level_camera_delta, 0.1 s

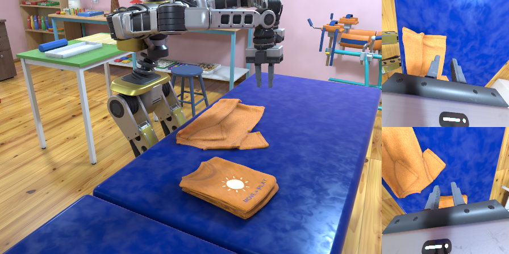R 243 373 1116, 9 99 -5, 88 -11 -46, 28. L 322 375 1465, 0 100 0, 88 0 -47, 27. Base. Camera 615, -1 43 90, 100 1 0

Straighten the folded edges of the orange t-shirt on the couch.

R500512500 L500511500 B500500500
